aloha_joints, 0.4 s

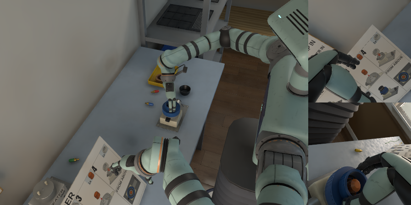R joints 59 53 -62 92 133 -82 -48, 431 -141 104, 0 -1 -100, -38 93 -1, 49, tips 11 6 105, 20 67 105, 6 68 105. L joints -6 110 21 132 102 -70 74, 382 325 308, 0 0 -100, -100 0 0, 81, tips 13 10 103, 18 -89 104, 3 -90 105. Torso joints 315. Base. Camera 168 637 990, 28 -63 -73, -93 -37 -4
[-0.109, 1.923, 0.370, 2.311, 1.783, -1.228, 1.289, 1.00, 0.013, 0.010, 0.103, 0.018, -0.089, 0.104, 0.003, -0.090, 0.105, 1.033, 0.925, -1.076, 1.612, 2.313, -1.437, -0.830, 0.61, 0.011, 0.006, 0.105, 0.020, 0.067, 0.105, 0.006, 0.068, 0.105, 0.315, 0.000, 0.000, 0.000]

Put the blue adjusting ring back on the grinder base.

[-0.111, 1.932, 0.368, 2.309, 1.782, -1.220, 1.289, 1.00, 0.013, 0.010, 0.103, 0.018, -0.089, 0.104, 0.003, -0.090, 0.105, 0.955, 1.107, -1.123, 1.960, 1.579, -0.903, 0.130, 0.42, 0.015, 0.032, 0.101, 0.019, 0.055, 0.103, 0.005, 0.056, 0.102, 0.315, 0.000, 0.000, 0.000]
